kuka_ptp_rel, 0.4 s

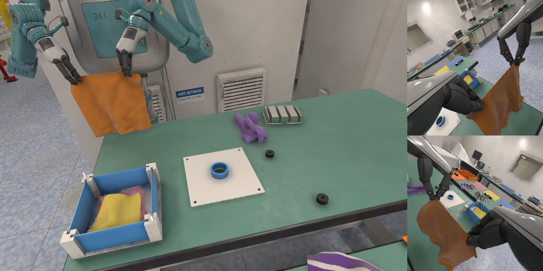R joints 12 31 -21 144 36 -93 35, 335 -127 266, -8 25 -97, 95 32 0, 0, tips 16 39 126, 23 49 125, 4 49 126. L joints 21 16 -41 139 18 -101 44, 332 33 267, -8 -24 -97, -95 30 0, 0, tips 12 -39 125, 17 -51 125, 4 -48 126. Torso joints 435. Base. Camera 1102 175 503, -81 10 -57, 18 98 -8

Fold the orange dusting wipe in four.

R: PTP_REL {A1 -0.53, A2 0.13, A3 -0.05, A4 0.02, A5 -0.28, A6 0.46, A7 -0.13}
R: GRIP(0.2)
L: PTP_REL {A1 -0.35, A2 0.25, A3 -0.06, A4 -0.39, A5 -0.17, A6 0.79, A7 -0.17}
